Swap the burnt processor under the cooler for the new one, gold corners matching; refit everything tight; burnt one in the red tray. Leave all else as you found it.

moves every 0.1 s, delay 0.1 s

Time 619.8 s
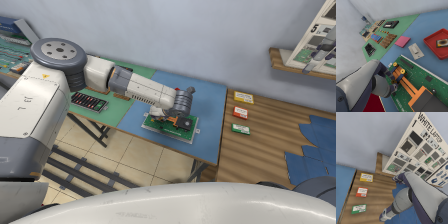C554 R606549333500600500572500569096t515488623i521606624m504606625r487607622l472604602e639538263 L494625334501600500572500430002t516466624i516441626m507455563r490457556l478459551e437543317 E495554

L500500500500565500500
L500500499500566500500
L500500499500565500500e452483480
L500500499500563500500
L500500499499559500500e486467486
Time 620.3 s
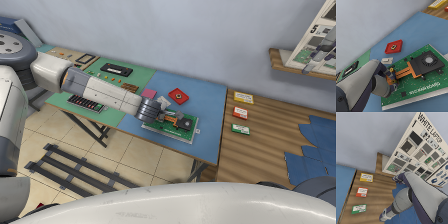C554 R606549333500600500573500569096t515488623i521606624m504606625r487607622l472604602e640539263 L494625334499600499469499405002t516466624i516441626m507455563r490457556l478459551e414536311 E495554

L500500500499544499500
L500500500500526499500
L500500500500513499500
L500500500499508500500e514483500
L500500500499508500500
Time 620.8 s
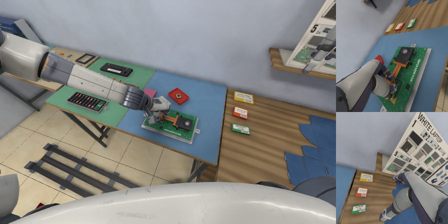C554 R606549333500600500572500569096t515488623i521606624m504606625r487607622l472604602e639538263 L494625334499600500417500444002t516465623i516440626m507455563r490457556l478459551e412524307 E495554

L500500500500508500500
L500500500500508500500
L500500500500508500500
L501499501500508500500
L502499501501509499500
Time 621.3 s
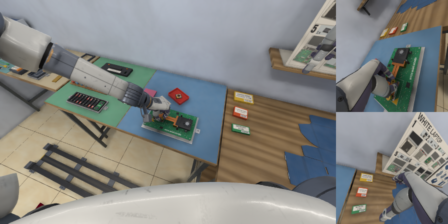C554 R606549333500600500573500569096t515488623i521606624m504606625r487607622l472604602e640538263 L494625334500600500410499456002t516465623i516440626m507455563r490457556l478459551e419517307 E495554

L501499500500509500500
L500500499499509500500t500489497i502512496e510494500
L500500500499509501500
L499500499499510501500e495505501
L498500499500512501500
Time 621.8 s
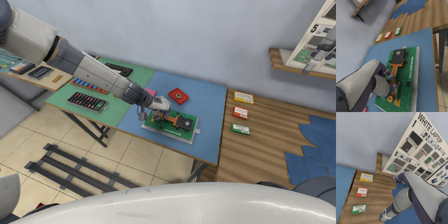C554 R605549333500600500572500569096t515488623i521606624m504606625r487607622l472604602e639538263 L495625334500600500405500469003t516467624i516442625m507455563r490457556l478459551e425513307 E495554

L499500499500527500500
L500500499500547500500
L500500499500560500500e494541514
L500500500499565500500e496554516
L499501500499565500500e505562517
